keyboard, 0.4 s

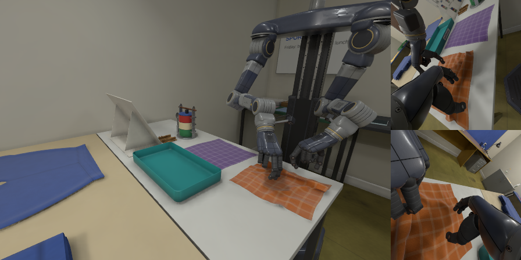R 266 342 568, -5 100 0, 0 0 -100, 58, tips 15 10 124, 23 84 125, 6 83 126, -10 41 66, -21 39 59. L 420 341 604, 0 100 -1, 98 0 -17, 58, tips 15 -10 124, 24 -83 125, 6 -83 125, -10 -40 66, -21 -39 60. Base. Camera 399, 0 32 95, 100 0 0

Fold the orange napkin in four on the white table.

R> a6 f1 s27 q16 j1 x1 L> a4 w18 e16
